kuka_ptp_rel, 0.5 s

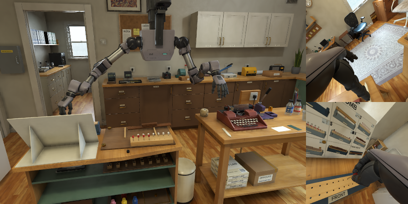R joints -7 54 71 35 -40 37, 396 -721 1002, 0 0 -100, 76 -65 0, 4, tips 14 36 124, 21 55 125, 5 55 125, -12 42 56, -28 40 51. L joints 6 21 119 18 -86 10, 488 350 1125, 0 0 -100, -100 0 0, 96, tips 15 12 123, 26 -105 124, 5 -106 125, -16 -106 122, -40 -102 103. Torso joints 666. Base. Camera 1685 -349 1478, -94 17 -30, 18 98 -1

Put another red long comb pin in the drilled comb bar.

R: PTP_REL {A1 0.61, A2 -0.78, A3 -0.79, A4 -0.41, A5 0.24, A6 -0.64}
R: GRIP(0.0)
